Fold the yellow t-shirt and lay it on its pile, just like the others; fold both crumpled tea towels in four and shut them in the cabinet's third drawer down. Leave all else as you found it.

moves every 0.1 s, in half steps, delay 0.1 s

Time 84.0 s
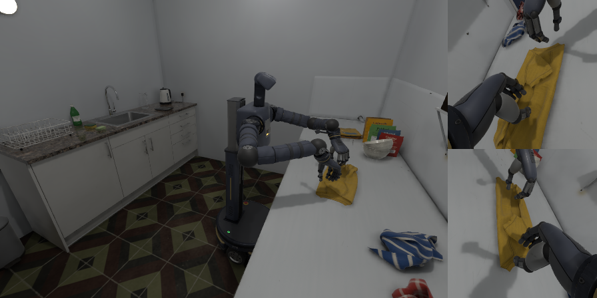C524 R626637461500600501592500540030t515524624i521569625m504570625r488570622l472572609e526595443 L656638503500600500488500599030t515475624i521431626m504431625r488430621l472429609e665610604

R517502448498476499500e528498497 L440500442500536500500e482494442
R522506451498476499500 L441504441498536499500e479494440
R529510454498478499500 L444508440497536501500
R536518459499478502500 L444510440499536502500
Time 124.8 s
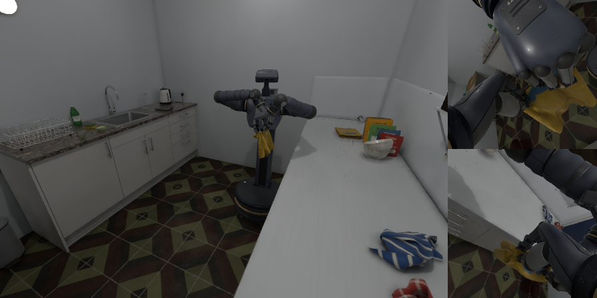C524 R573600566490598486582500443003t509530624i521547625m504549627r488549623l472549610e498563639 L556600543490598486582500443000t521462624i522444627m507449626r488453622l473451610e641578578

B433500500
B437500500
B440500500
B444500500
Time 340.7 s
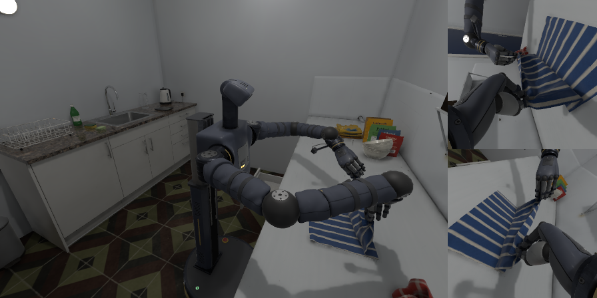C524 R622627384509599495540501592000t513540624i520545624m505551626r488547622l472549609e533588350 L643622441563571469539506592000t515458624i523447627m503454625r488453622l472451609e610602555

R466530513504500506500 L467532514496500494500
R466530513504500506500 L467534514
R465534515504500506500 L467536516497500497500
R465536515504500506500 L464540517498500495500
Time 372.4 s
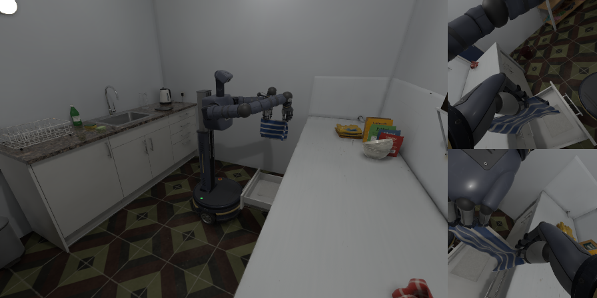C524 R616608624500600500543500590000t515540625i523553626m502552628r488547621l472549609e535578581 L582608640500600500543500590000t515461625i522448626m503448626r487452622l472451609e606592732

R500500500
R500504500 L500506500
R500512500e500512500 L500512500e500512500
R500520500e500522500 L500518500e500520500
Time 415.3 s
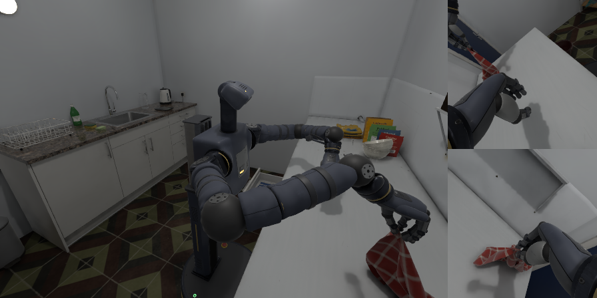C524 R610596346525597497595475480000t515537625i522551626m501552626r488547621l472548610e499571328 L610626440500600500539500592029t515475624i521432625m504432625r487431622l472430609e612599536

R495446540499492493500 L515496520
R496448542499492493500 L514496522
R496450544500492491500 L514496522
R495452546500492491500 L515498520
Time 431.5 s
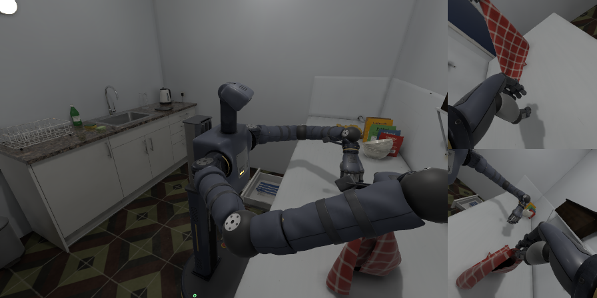C524 R589579343522594527539466586000t515538625i522552626m501552627r488547621l472548610e510583329 L632627430500600500525500597029t515475624i521432625m504432625r487431622l472430609e616599522

L527524405498486499500e510500419
L527530407498486499500e505504421
L526534409498486499500
L523544414498486499500
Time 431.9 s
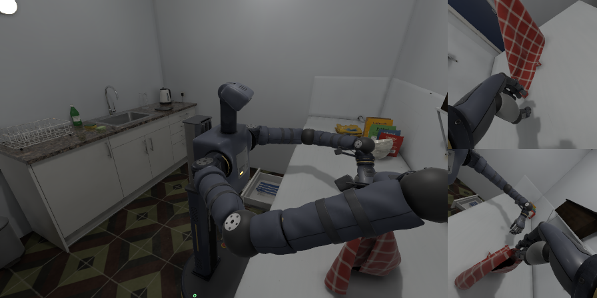C524 R589579342522594527539466586000t515538625i522552626m501552627r488547621l472548610e510584329 L638633410499600499515501599029t515475624i521432625m504432625r487431622l472430609e617600504

L522554418498486499500
L520566426496486498500
L514570439496488498500
L508546467498492499500
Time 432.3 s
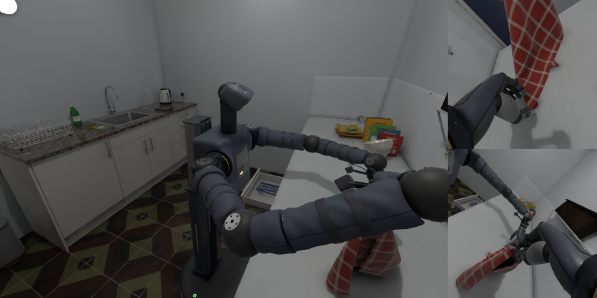C524 R589579342522594527539466586000t515538625i522552626m501552627r488547621l472548610e510584329 L642645392499600498505502600029t515475624i521432625m504432625r487431622l472430609e615605489

L503516488
hold
hold
hold
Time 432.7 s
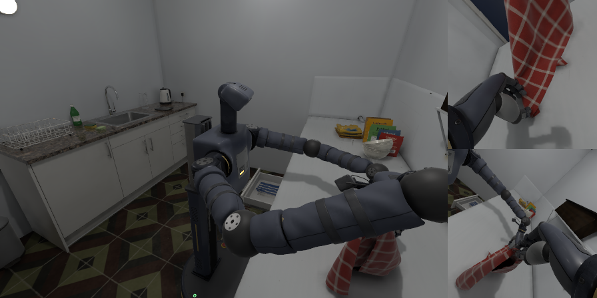C524 R589579343522594527539466586000t515538625i522552626m501552627r488547621l472548610e510584329 L642649389500600497503503600029t515475624i521432625m504432625r487431622l472430609e614606487

hold
L502500501
hold
hold
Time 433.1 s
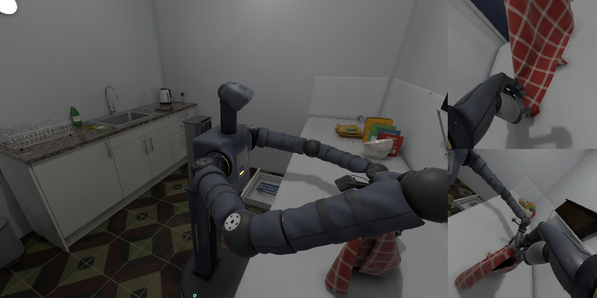C524 R589579343522594527539466586000t515538625i522552626m501552627r488547621l472548610e510584329 L643649390500600497503503600029t515475624i521432625m504432625r487431622l472430609e614606487

hold
hold
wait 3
L500500500
L500506500
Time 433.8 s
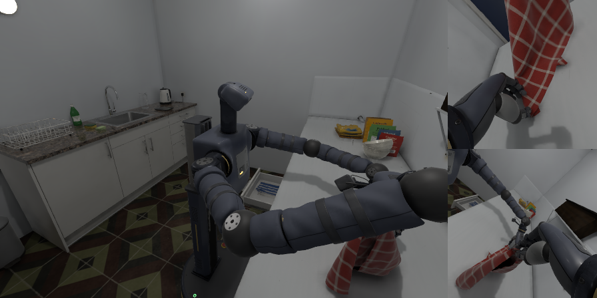C524 R589579343522594527539466586000t515538625i522552626m501552627r488547621l472548610e510584329 L643649390500600497503503600029t515475624i521432625m504432625r487431622l472430609e614606487

L500514500
L500518500
L500518500
L499518502
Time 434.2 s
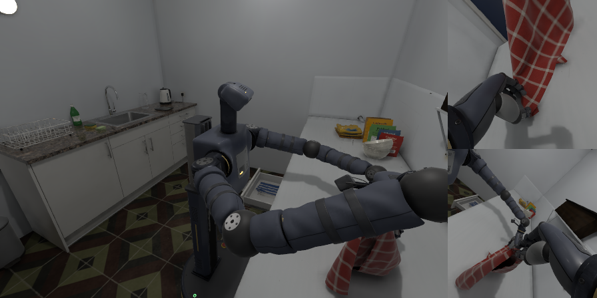C524 R589579343522594527539466586000t515538625i522552626m501552627r488547621l472548610e510584329 L643652389500600497503503600029t515475624i521432625m504432625r487431622l472430609e614608487

L499516502
L500516500
L500516500
hold
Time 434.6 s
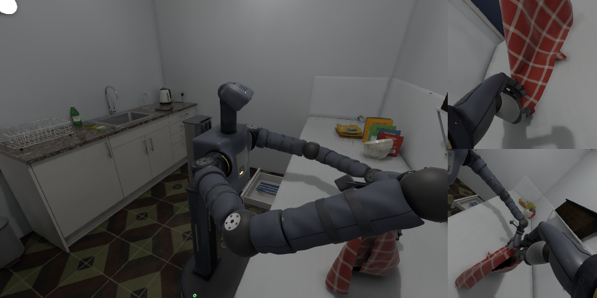C524 R589579343522594527539466586000t515538625i522552626m501552627r488547621l472548610e510584329 L643656389500600497503503600029t515475624i521432625m504432625r487431622l472430609e613610487

hold
Lt500497500i500502500r500506500l500505500
Lt501492499i500504499m500502500
Lt501487497i500507498m500503499
Lt501488497i500507498m500504499r500502500l500503500
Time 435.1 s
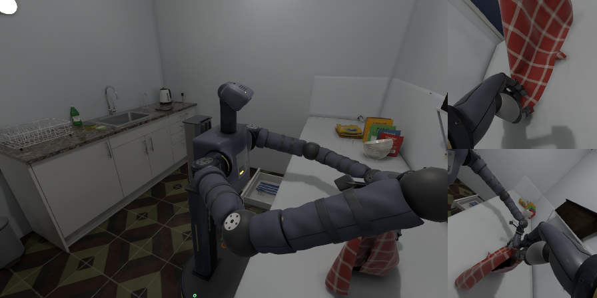C524 R589579343522594527539466586000t515538625i522552626m501552627r488547621l472548610e510584329 L643656389500600497503503600023t515471624i521434625m504433625r487436622l472434609e613610487

L500504500t501483495i499509498m500506499r500502500
Lt502482493i499510497m501507498l500502500
Li500509498m501506499r500503500l500502500
Lt501488495i500509498m500505499r500503500l500503500
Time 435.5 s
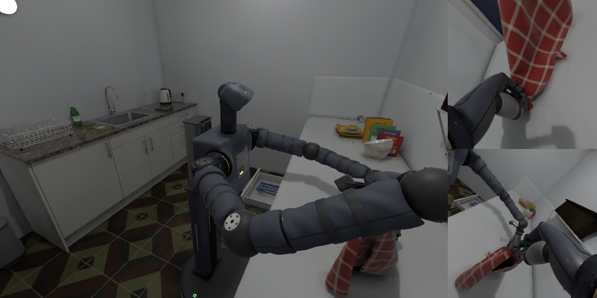C524 R589579343522594527539466586000t515538625i522552626m501552627r488547621l472548610e510584329 L643656389500600497503503600001t517456620i520442623m504439623r487438622l472436609e613610487

Lm500505499r500503500l500503500
L501502503t501487495i499510497m500505499r500503500l501503500
Lt501486494i499511496m500506499r500503500l501503500
Lt501485494i500512496r500503500l500503500
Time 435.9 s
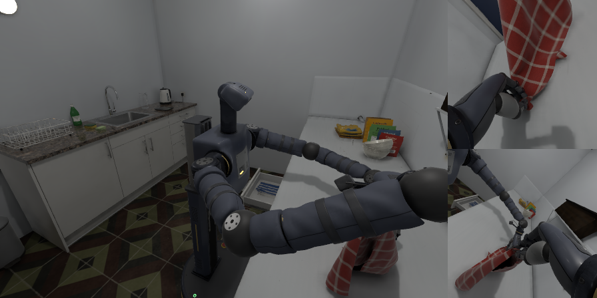C524 R589579343522594527539466586000t515538625i522552626m501552627r488547621l472548610e510584329 L643656390500600497503503600000t517456620i520442624m504441624r487442622l472440609e613610487

Lm500506498
L500504500t501485493i500513496r500502500l500502500
Lt501484493i499514495m501507498r500502500l500502500
hold
Lt501483492i499514495r500502500l500502500
Li499515495
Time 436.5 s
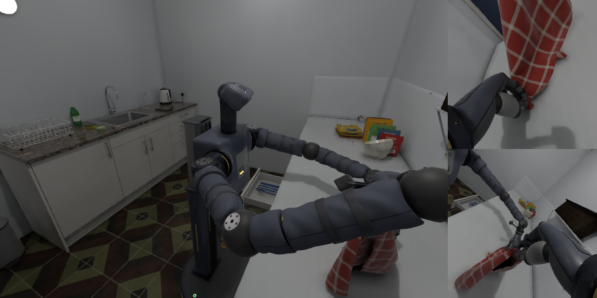C524 R589579343522594527539466586000t515538625i522552626m501552627r488547621l472548610e510584329 L643656389500600497503503600000t518456621i522442625m505443625r487447622l472445609e613610487

Lm500507497
Lt501482491r500501500l500501500
Lt501481491i498515494m500508497
R499500502 L498500504r500501500
R493500506500502500500 L497480516501502498500l500501500e508484521
R486500511498502499500 L497454527497504497500i500516494r500501500e513474539
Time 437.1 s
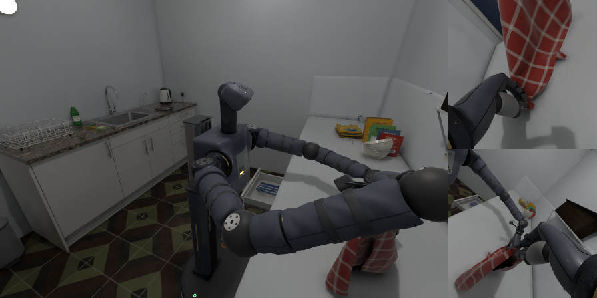C524 R588579343522594527540466585000t515538625i522552626m501552627r488547621l472548610e509584328 L643655391500600497503503600000t517456621i520442625m504445625r487448622l472446609e614609489

R480500515498502499500 L492438533495504498500t502480491
R479498517497504501500 L488438536496504500500
R481500513 L490440537496504498500m500507497l500501500
R483500512497502501500 L490440537496504498500i498517493r500501500
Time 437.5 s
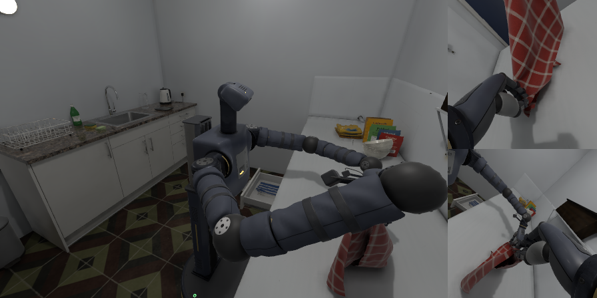C524 R584579346523594524542468585000t515538625i522552626m501552627r488547621l472548610e504585327 L641642398502600494506506600000t518456622i522442626m504444625r487449622l472447609e617604499

R483500512497502501500 L489444539496504498500
R483500514498502499500 L486444540496504498500t501480490
R480500515498502499500 L486444540496504498500
R480500515497502501500 L486446542496506500500e501478542
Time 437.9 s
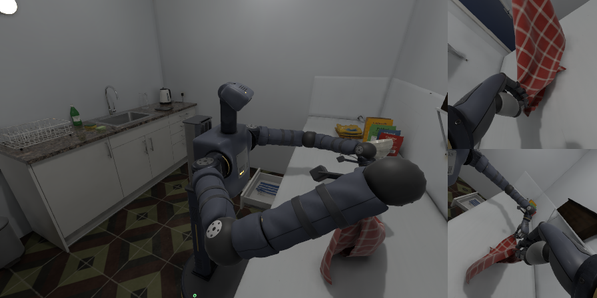C524 R580580349523595522543469585000t515538625i522552626m501552627r488547621l472548610e499586326 L638630407503599491509509599000t518456622i522442626m504445625r487450622l472447609e617600508

R483502514497504501500 L486446542
R483502514 L485448544496504498500
R481502513498502499500 L482452545496504498500
R483502514498502499500 L481450546496504498500
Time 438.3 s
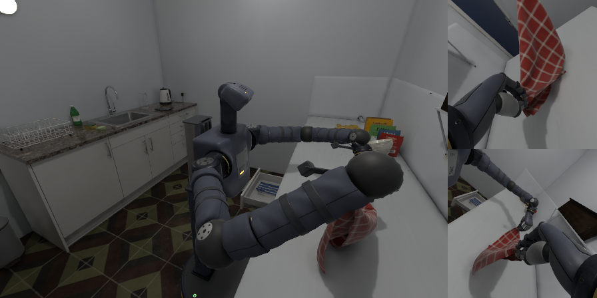C524 R577580352524595520545471584000t515538625i522552626m501552627r488547621l472548610e494587325 L635618416504599487512512598000t518456622i522442626m504445625r487450622l472448609e617596518

R483502514497504501500 L480452548496504498500
R483502514 L480454548496506498500
R483500514497502501500 L479456547496506498500
R483500514 L478454549496504498500
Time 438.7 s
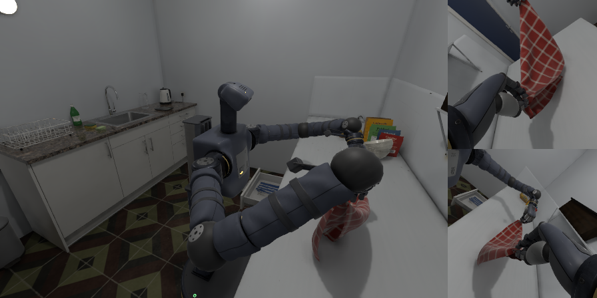C524 R573581354523595519547472584000t515538625i522552626m501552627r488547621l472548610e491588325 L631609425505599485516514598000t518456622i522442626m504445625r487450622l472448609e616594525

R483502514498502499500 L477456551496504498500
R483502514498504499500 L477460551497504501500e485482544
R483502514497504501500e478496499 L475462550496504500500
R484502515497502501500 L474460552496504498500e482490545
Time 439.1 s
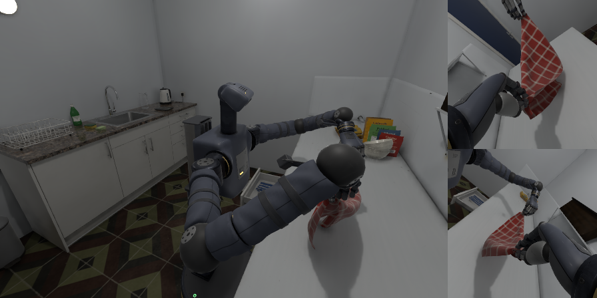C524 R570581357524596516549474583000t515538625i522552626m501552627r488547621l472548610e488589324 L626600436505598482519517597000t518456622i522442626m504445625r487450622l472448609e613592535

R482502516497502501500 L474462554496504498500
R482506516497502501500 L474468554498504499500
R484502515498502499500 L474466554496506498500
R483504514498504499500 L473468556496506498500
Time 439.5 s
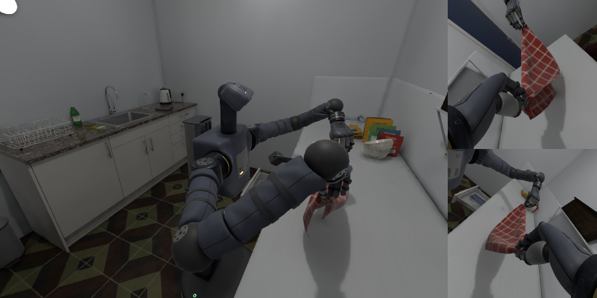C524 R566582361524596514550476583000t515538625i522552626m501552627r488547621l472548610e483588324 L620591448507597478523520595000t518456622i522442626m504445625r487450622l472448609e607590547

R482504516 L471470555496504498500
R482504516497502501500 L470470557496504500500
R484504515497502501500 L470470557496504500500
R485502513 L472476553498504499500
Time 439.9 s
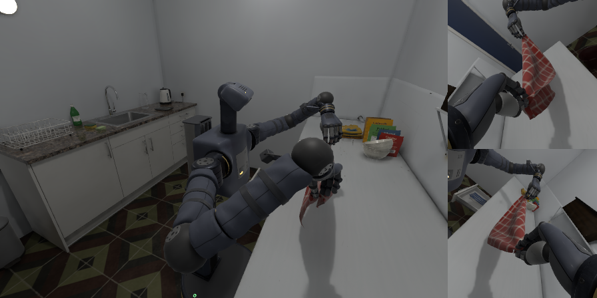C524 R562583364524596512552477582000t515538625i522552626m501552627r488547621l472548610e479588324 L613585461507596474526523594000t518456622i522442626m504445625r487450622l472448609e601590556

R490502508500502500500 L481486533498504499500
hold
hold
L503500497502500501500
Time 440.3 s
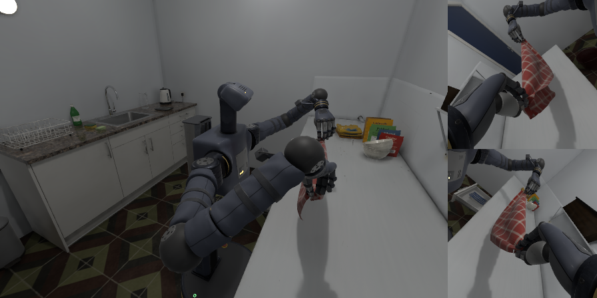C524 R561583365524596511553477582000t515538625i522552626m501552627r488547621l472548610e477589325 L611583465507596473527524593000t518456622i522442626m504444625r487450622l472448609e599590559

hold
hold
hold
hold
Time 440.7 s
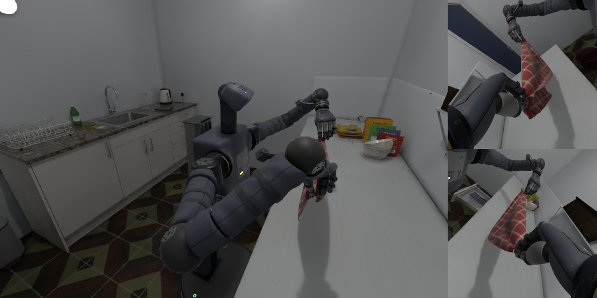C524 R561583365524596511553477582000t515538625i522552626m501552627r488547621l472548610e478589325 L611583465507596474527523593000t518456622i522442626m504444625r487450622l472448609e599590559

hold
hold
hold
hold
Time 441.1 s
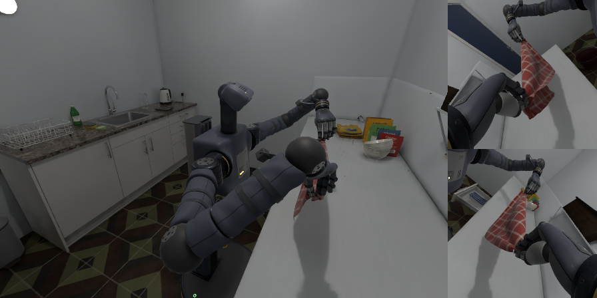C524 R561583365524596512553477582000t515538625i522552626m501552627r488547621l472548610e478589325 L611583465507596474527523593000t518456622i522442626m504444625r487450622l472448609e599590559

hold
hold
hold
hold
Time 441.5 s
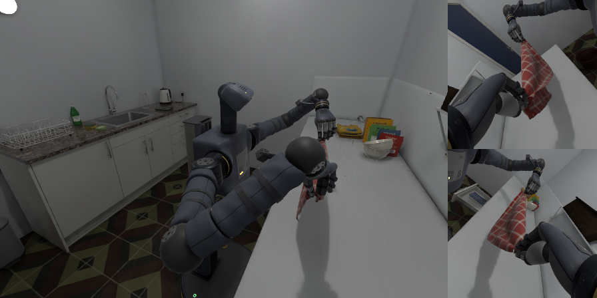C524 R561583365524596512553477582000t515538625i522552626m501552627r488547621l472548610e478589324 L611583465507596474527523593000t518456622i522442626m504444625r487450622l472448609e599590559

hold
hold
hold
hold
